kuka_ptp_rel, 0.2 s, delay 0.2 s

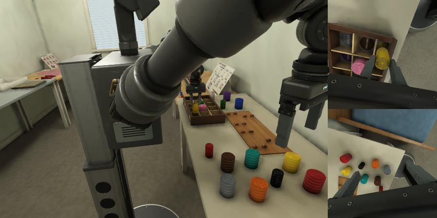R joints 149 46 -130 120 -79 36 -143, 420 -360 342, 0 0 -100, -90 -43 0, 110. L joints 117 54 -125 136 -70 1 75, 375 347 132, 0 0 -100, -100 6 0, 35. Torso joints 718. Base. Camera 110 -680 571, 6 91 -41, 99 -10 -7

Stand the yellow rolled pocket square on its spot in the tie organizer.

R: PTP_REL {A1 -0.07, A2 -0.05, A3 -0.02, A4 -0.11, A5 0.01, A6 -0.01, A7 -0.06}
L: PTP_REL {A1 -3.05, A2 -0.28, A3 -0.41, A4 -1.18, A5 1.06, A6 -2.79, A7 -0.94}
L: GRIP(30.9)
